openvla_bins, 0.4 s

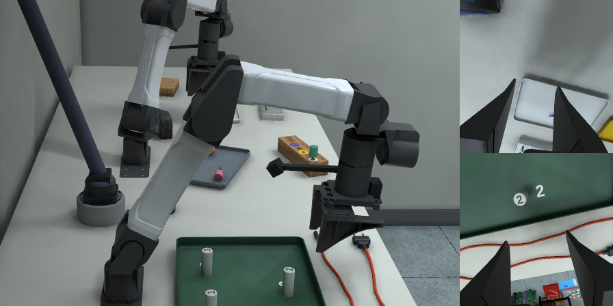R 151 142 1330, -11 91 40, -5 -40 91, 75. L -114 -178 2150, -8 95 30, -13 -31 94, 53. Camera 744, 4 -93 -38

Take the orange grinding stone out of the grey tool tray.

128 128 128 128 128 128 255 143 147 77 134 81 114 170
